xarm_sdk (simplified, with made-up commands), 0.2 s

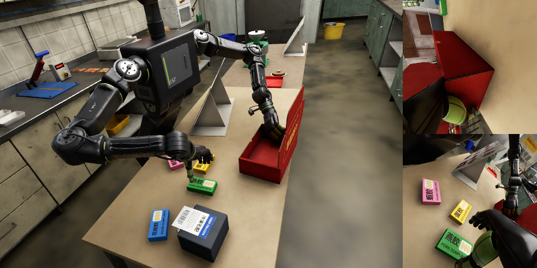R 330 -241 876, 1 0 -100, -25 97 0, 83, tips 15 -2 124, 21 96 125, 4 96 125, -13 96 122, -28 97 106. L 505 166 807, 73 17 -66, -11 99 13, 9, tips 15 -34 125, 21 -57 125, 4 -59 125, -13 -54 122, -28 -56 109. Base. Camera 782 -686 1455, -55 62 -56, 80 59 -14
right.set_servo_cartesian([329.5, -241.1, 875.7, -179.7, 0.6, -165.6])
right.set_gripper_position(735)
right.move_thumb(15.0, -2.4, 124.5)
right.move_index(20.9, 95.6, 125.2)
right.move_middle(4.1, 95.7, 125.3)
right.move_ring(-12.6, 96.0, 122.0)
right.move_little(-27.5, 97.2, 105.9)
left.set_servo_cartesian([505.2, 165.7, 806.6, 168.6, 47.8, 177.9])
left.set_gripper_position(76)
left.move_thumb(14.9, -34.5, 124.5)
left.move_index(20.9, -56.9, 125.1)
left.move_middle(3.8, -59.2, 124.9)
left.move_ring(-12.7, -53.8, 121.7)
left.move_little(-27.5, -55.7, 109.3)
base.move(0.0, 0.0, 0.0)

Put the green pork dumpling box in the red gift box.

right.set_servo_cartesian([330.0, -241.1, 875.5, -179.7, 0.6, -165.6])
right.set_gripper_position(734)
right.move_thumb(15.1, -2.1, 124.5)
right.move_index(20.8, 95.5, 125.2)
right.move_middle(4.1, 95.8, 125.3)
right.move_ring(-12.5, 95.5, 121.9)
right.move_little(-27.7, 96.4, 106.7)
left.set_servo_cartesian([505.1, 166.5, 802.0, 168.0, 49.2, 177.4])
left.set_gripper_position(0)
left.move_thumb(14.8, -39.2, 123.4)
left.move_index(20.3, -54.7, 124.3)
left.move_middle(3.8, -59.1, 124.9)
left.move_ring(-12.6, -52.9, 121.1)
left.move_little(-27.5, -55.6, 109.3)
base.move(0.1, 0.0, 0.0)
